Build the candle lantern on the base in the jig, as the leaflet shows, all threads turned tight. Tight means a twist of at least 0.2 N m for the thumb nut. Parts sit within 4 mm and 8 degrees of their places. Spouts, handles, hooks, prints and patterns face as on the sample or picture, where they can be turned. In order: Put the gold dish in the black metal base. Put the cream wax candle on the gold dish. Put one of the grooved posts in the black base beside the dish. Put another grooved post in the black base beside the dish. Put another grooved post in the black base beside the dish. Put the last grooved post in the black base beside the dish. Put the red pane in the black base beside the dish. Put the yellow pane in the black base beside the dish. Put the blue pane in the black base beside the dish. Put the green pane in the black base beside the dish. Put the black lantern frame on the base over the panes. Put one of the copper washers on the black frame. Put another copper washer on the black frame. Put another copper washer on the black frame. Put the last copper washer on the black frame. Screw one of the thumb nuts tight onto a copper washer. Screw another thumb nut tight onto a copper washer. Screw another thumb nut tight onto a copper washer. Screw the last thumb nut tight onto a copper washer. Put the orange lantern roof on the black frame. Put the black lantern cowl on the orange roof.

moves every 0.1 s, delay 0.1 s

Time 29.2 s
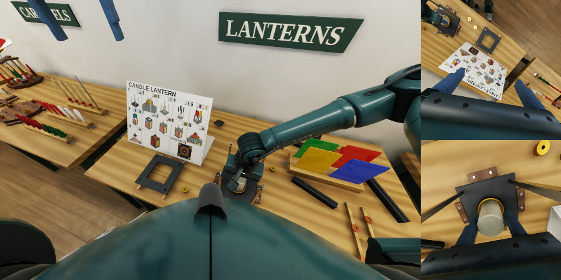C549 R530626310502600506406500534063e593533306 L440522339500600499400500500110e405485275 E500549

hold
hold
R500494499
R500486499
R500474500
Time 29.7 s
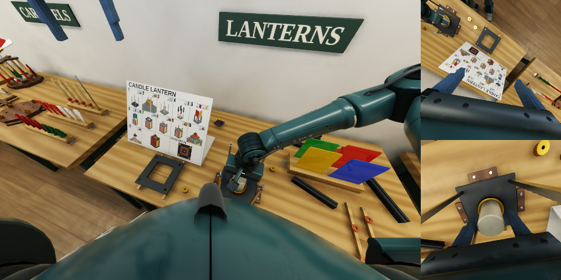C549 R530625310502600506406500534068e593533306 L440522339500600499400500500110e405485275 E500549

R500463500
R501452500
R500447499e509466488
R500447500
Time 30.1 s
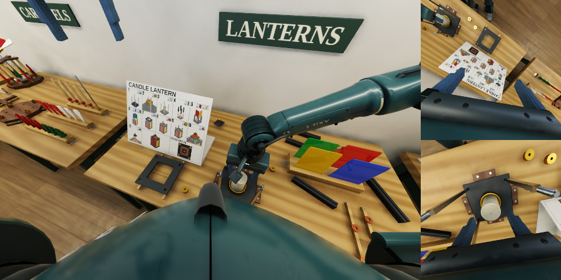C549 R530609310502600507406500534068e597524303 L440522339500600499400500500110e405485275 E500549

R503452500499502500500
R513462497498506500500
R526473494496511501500
R540484491495517502500
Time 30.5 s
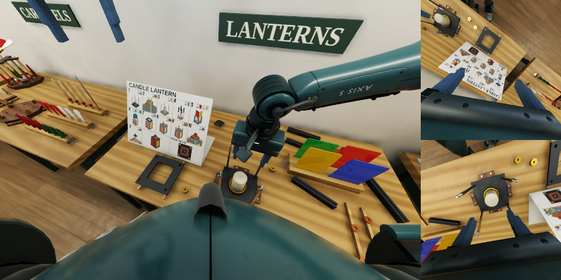C549 R532589310502600505407500538068e602513296 L440523339500600499400500500110e405485275 E500549

R551491489494522503500e548510455
R555496488494525504500e550517446
R555500488493527506500e545526441
R554504488493530507500
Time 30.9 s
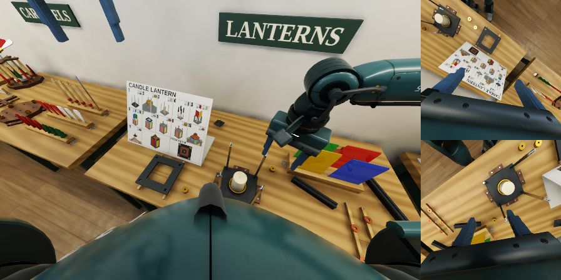C549 R552584305497600497424499564068e622518277 L440523339500600499400500500110e404485275 E500549

R553507489494532507500
R553511490495533508500
R553514492496535509500
R552518492497536510500
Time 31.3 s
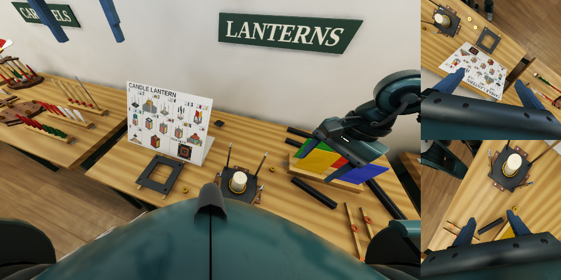C549 R576587300481598493462499592068e636535248 L440523339500600499400500500110e404485275 E500549

R552521493498537510500e494539439
R552523494500537510500e488535442
R551525495502537510500e483531448
R550526496504537510500e480526454
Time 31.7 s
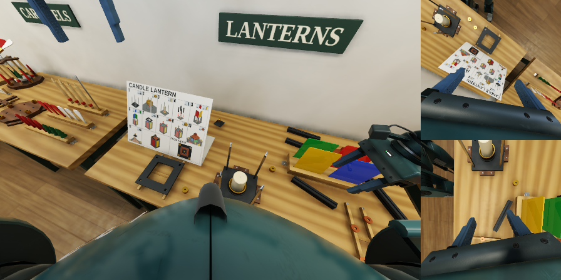C549 R599595296464593506516500599068e634551220 L440523339500600499400500500110e404485275 E500549

R550526496505537510500e478524460
R552526496506536509500e478522467
R553526496507534507500e478521473
R553525496508533506500e479520478
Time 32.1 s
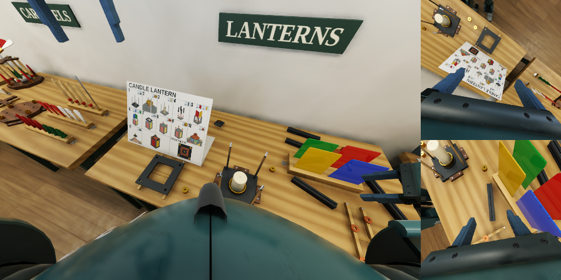C549 R621607294461586534567500575068e625562202 L440523339500600499400500500110e404485275 E500549

R553525496509532505500e481520485
R554525495508529503500e484521492
R554525495508527502500e490513496
R554525494508524502500e496507500
